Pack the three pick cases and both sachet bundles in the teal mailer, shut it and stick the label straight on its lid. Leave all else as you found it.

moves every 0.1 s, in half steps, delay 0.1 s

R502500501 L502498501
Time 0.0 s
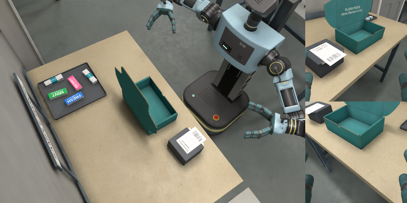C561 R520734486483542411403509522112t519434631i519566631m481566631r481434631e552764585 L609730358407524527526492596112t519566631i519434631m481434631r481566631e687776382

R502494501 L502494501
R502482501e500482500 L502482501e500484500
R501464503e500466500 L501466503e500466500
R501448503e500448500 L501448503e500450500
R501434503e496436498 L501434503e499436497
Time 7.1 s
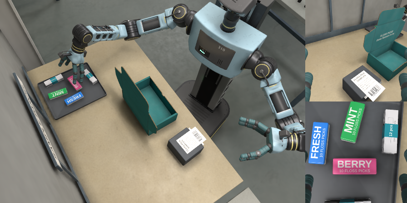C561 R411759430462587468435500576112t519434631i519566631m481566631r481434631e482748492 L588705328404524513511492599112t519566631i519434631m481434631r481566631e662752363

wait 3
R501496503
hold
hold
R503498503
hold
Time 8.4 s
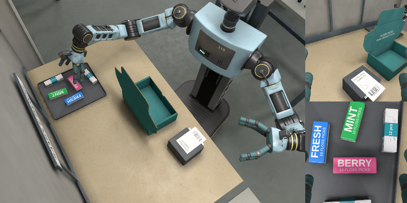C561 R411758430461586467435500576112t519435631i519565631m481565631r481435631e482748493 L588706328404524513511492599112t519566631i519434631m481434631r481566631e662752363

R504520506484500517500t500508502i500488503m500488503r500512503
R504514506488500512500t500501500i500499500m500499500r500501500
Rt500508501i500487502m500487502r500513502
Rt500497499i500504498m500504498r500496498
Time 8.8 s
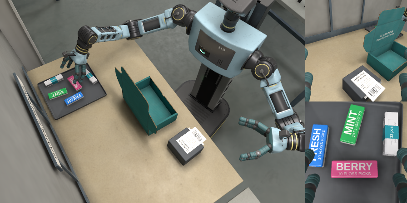C561 R411761430455580461435500576099t519442632i519557633m481558633r481442633e484754499 L588705328404524513511492599112t519566631i519434631m481434631r481566631e662752363

R502500501499500502500
hold
hold
R493522495
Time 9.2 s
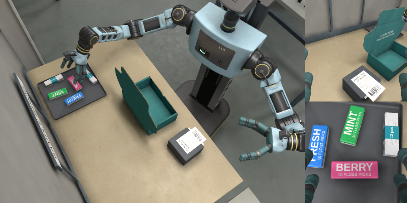C561 R411762430453579460435500576103t519440631i519559631m481559631r481441631e485755500 L588705328404524513511492599112t519566631i519434631m481434631r481566631e662752363

R487546490
R484560486
R487560490
R492556494
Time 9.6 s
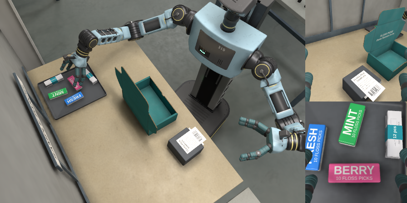C561 R409767429453579460435500576104t519439631i519560631m481560631r481440631e485757499 L588706328404524513511492599112t519566631i519434631m481434631r481566631e662752363

R495550496t500505500i500494500m500494500r500506500
R496536498t500511500i500488500m500488500r500513500
R498522499t500511500i500488500m500488500
Rt500501500i500496501m500496501r500504501
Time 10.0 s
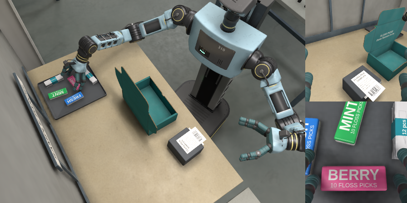C561 R408775428453579460435500576094t519445632i519555631m481555631r481445631e487759498 L588705328404524513511492599112t519566631i519434631m481434631r481566631e662752363

R500504500t500502501i500493502m500492502r500508502
R498504499t500505501i500489501m500486502r500514502
Rm500485501
Rt500505500
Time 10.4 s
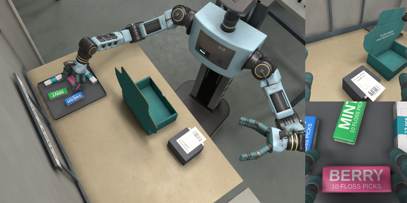C561 R408777428453579460435500576082t519449632i519548632m481552631r481448631e487759498 L588705328404524513511492599112t519566631i519434631m481434631r481566631e662752363

R500500500
R500498500
R500492500
R501466503
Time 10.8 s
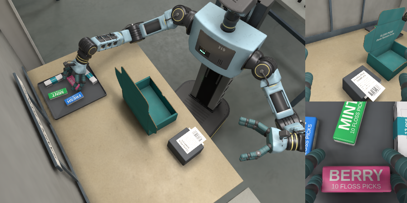C561 R408777427453579460435500576068t519455632i519539632m481551631r481448632e487759498 L588706328404524513511492599112t519566631i519434631m481434631r481566631e662752363

R503438503500498500500r500514501
R513418506499484502500
R529414508497470503500
R565426516497458503500
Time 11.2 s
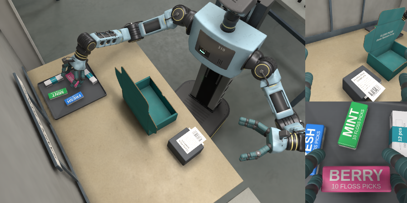C561 R408770427454579459434500575067t519455632i519539632m481551631r481448632e486757497 L588705328404524513511492599112t519566631i519434631m481434631r481566631e662752363

R599444524497452503500e509506568
R625460533497452503500
R641470538497456501500
R647476539497460501500
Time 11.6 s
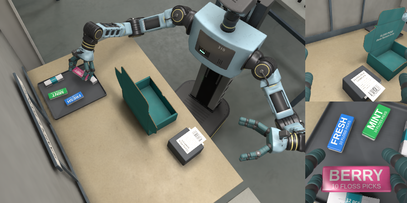C561 R421759430463577448418500558067t519455632i519539632m481551631r481448632e486757506 L588705328404524513511492599112t519566631i519434631m481434631r481566631e662752363

R647480539497462501500
R648482537498462499500
R649482533498462499500
R650482527498462499500
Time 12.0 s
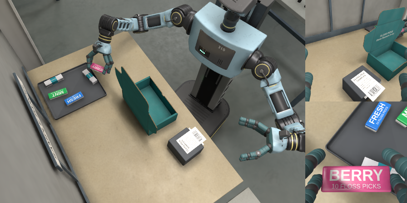C561 R446755437475575439407499538067t519455632i519539632m481551631r481448632e493762518 L588705328404524513511492599112t519566631i519434631m481434631r481566631e662752363

R651482519498458499500
R650480503499454502500
R646480486499450502500
R639480463498444499500
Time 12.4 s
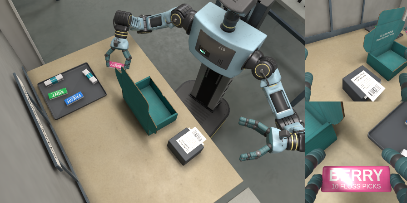C561 R470752439488574434401498516067t519455632i519539632m481551631r481448632e498767522 L588705328404524513511492599112t519566631i519434631m481434631r481566631e662752363

R630484439498440499500
R618488416498438499500e461484439
R604494397498438499500e456482417
R588502384497438497500e462486393
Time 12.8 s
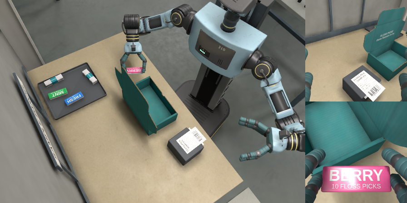C561 R490750429508574433401498486067t519455632i519539632m481551631r481448632e495766518 L588705328404524513511492599112t519566631i519434631m481434631r481566631e662752363

R575510376498438495500e470490380
R555514380498442495500e482492378
R538516394499450497500
R523512427498466499500
